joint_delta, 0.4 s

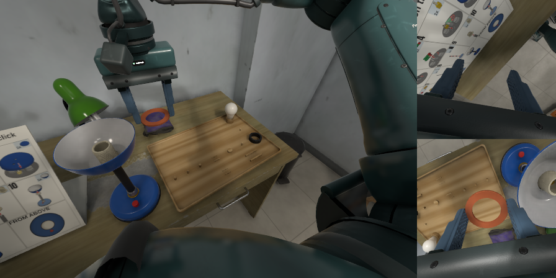R joints 121 19 -96 96 -61 92 77, 397 -27 308, 0 -1 -100, 1 100 -1, 57. L joints 115 73 -88 108 105 -111 -20, 381 361 300, 1 0 -100, -85 -52 -1, 64. Torso joints 321. Base. Head -22 45. Camera 105 -30 501, 66 -26 -71, -37 -93 0

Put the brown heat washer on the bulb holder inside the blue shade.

R479313506327496491514490 L500500500500500500500500
